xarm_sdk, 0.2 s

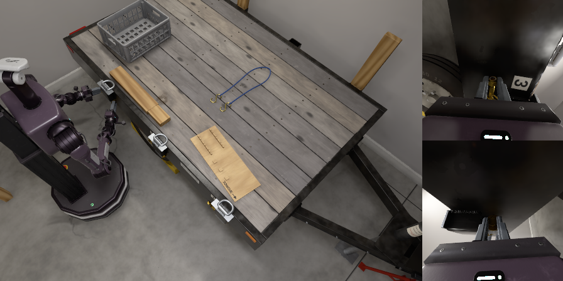R 437 143 635, 70 71 8, 12 -1 -99, 18. L 437 307 635, 97 -18 -16, 16 0 99, 18. Base. Camera 83 -1109 2246, 35 33 -88, 73 -68 4
right.set_servo_cartesian([437.4, 143.3, 634.9, -85.7, -5.5, -45.1])
right.set_gripper_position(142)
left.set_servo_cartesian([436.7, 306.9, 635.2, 99.1, 1.8, 79.8])
left.set_gripper_position(140)
base.move(0.0, 0.0, 0.0)

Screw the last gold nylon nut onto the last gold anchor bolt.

right.set_servo_cartesian([438.0, 143.4, 635.9, -94.4, 4.2, -45.0])
right.set_gripper_position(3)
left.set_servo_cartesian([437.5, 305.5, 634.1, 80.6, -1.5, 79.7])
left.set_gripper_position(0)
